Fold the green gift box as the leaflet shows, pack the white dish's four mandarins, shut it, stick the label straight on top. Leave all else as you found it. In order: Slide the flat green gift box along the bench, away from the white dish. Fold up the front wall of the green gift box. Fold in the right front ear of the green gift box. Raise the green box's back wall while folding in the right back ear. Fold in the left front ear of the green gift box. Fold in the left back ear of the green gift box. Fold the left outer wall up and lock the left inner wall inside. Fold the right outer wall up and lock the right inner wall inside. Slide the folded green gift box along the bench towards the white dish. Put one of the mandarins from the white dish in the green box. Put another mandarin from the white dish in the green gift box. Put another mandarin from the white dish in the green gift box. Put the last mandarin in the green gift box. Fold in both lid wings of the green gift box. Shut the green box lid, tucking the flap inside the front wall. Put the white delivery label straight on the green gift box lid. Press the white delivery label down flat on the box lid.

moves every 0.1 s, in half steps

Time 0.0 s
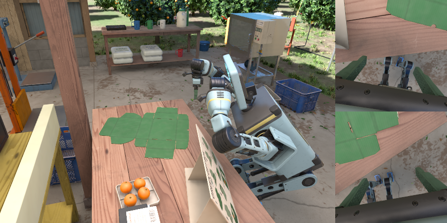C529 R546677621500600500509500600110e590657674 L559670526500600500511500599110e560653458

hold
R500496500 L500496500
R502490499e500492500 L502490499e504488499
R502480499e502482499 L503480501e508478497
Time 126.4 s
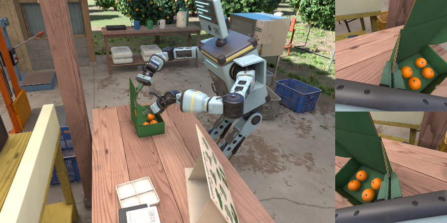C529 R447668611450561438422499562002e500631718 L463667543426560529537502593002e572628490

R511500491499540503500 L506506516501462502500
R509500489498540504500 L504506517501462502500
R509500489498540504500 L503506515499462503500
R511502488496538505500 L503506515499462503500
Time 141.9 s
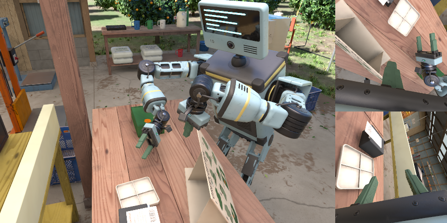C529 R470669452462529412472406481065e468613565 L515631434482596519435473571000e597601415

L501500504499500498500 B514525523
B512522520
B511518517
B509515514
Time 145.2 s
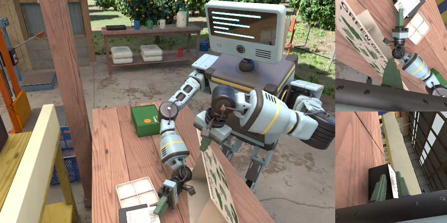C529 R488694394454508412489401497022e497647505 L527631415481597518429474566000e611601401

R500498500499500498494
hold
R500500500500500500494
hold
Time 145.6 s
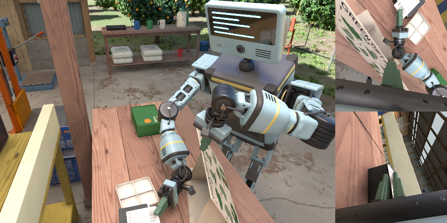C529 R488693394454508412488401497010e497647505 L527631416481597518430474566000e611601401

R500500500500500500497
hold
R500500500500500500497
hold
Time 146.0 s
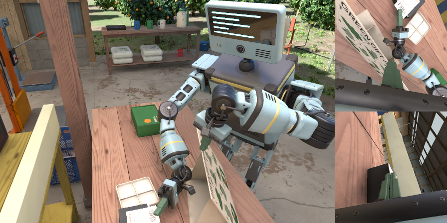C529 R488693394454507412489401498000e497647505 L527631416481597518430474566000e611601401

hold
R502478503
R504448507502498499500
R503422512504490495500e451434523
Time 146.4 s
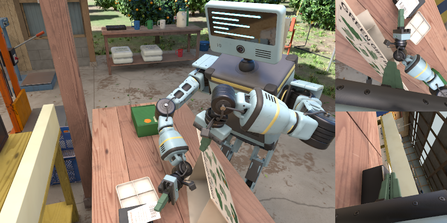C529 R489686395455509411488401497000e494643506 L527631415481597518430474566000e611601401

R505414518506480494500
R513414537499474496500
R521426553492472498500
R517454539491480501500
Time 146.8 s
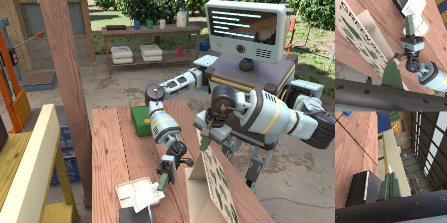C529 R491669403472508404486401496000e481630518 L527631416481597518430474566000e611601401

hold
hold
hold
hold
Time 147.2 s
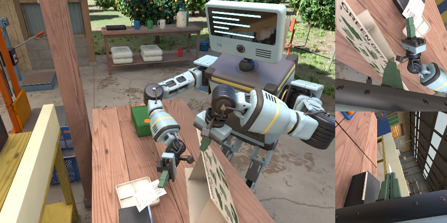C529 R492668404473507404487401497000e479629520 L527631415481597518430474566000e611601401

hold
R498500501
R498500501
hold
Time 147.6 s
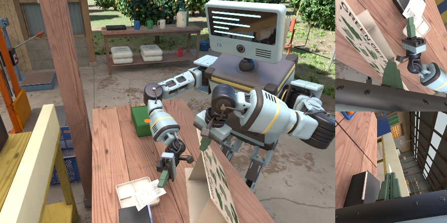C529 R492668404473507404487401497000e479629520 L527631416481597518430474566000e611601401

hold
B499499499
B498496497
B497493494
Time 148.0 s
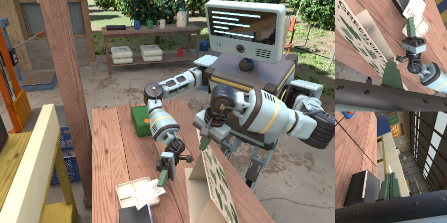C529 R491668405473507404487401497000e479629521 L526631417481597518430474566000e610601401

B495489490
B493485486
B491482483
B489479480
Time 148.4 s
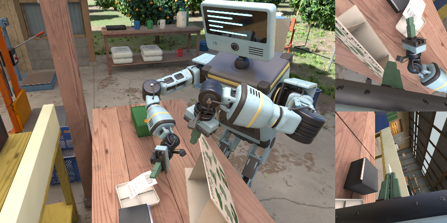C529 R483668418469507405487401497000e476629532 L518631428482597519433474570000e603601407

B488476477
B487473475
B485471473
B483468470
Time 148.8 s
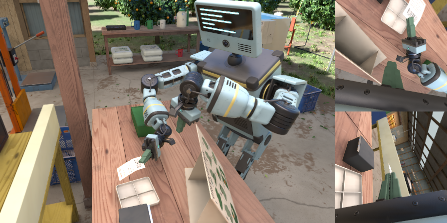C529 R470668440461507408486401498000e473629554 L506631447484597520438474575000e589601420

B482466468
B482465467
B482464466
B481462464
